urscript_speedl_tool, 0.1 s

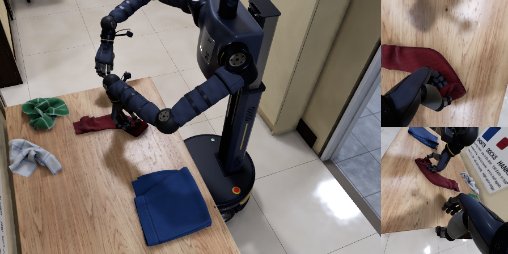R -311 1154 1373, 0 100 0, -13 0 -99, 44, tips 15 17 124, 21 76 126, 4 76 125, -12 77 122, -27 79 109. L -174 1208 1106, 69 64 -34, 58 -76 -28, 24, tips 15 -27 124, 21 -67 126, 4 -66 125, -12 -67 121, -27 -69 110. Base. Camera 2046, 5 74 67, 100 -6 0

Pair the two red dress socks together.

speedl(in_tool([0.000, 0.000, 0.000, 0.00, 0.00, 0.00]), a=5) # right
rq_move(139) # right
set_thumb([0.000, 0.000, 0.000]) # right
set_index([0.000, 0.000, 0.000]) # right
set_middle([0.000, 0.000, 0.000]) # right
set_ring([0.000, 0.000, 0.000]) # right
set_little([0.000, 0.000, 0.000]) # right
speedl(in_tool([0.004, 0.009, -0.078, 0.24, 0.00, -0.01]), a=5) # left
rq_move(162) # left
set_thumb([0.001, 0.085, 0.001]) # left
set_index([0.001, -0.076, 0.005]) # left
set_middle([-0.001, -0.091, 0.000]) # left
set_ring([0.000, -0.089, 0.000]) # left
set_little([0.004, -0.096, 0.006]) # left
set_base([0.000, 0.000, 0.00])
